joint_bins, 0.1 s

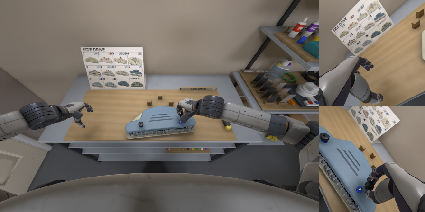R joints 48 52 -71 129 34 -67 48, 444 -124 140, 0 0 -100, 88 47 0, 20, tips 15 27 125, 25 62 126, 6 62 125, -10 43 56, -22 41 51. L joints 75 92 -102 129 40 -45 59, 421 371 154, 0 0 -100, -100 1 0, 77, tips 15 -1 124, 23 -92 126, 6 -93 125, -10 -40 66, -22 -39 60. Torso joints 753. Base. Head 0 54. Camera 122 0 674, 58 0 -81, 0 -100 0

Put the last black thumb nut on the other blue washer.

128 128 128 128 128 128 128 14 128 128 128 128 128 128 128 128 128 128 128 128 128 128 128 128 128 128 128 128 128 128 204 128 128 128 128 128 128 128 128 128 128 128 128 128 128 128 128 128 128 128 128 128
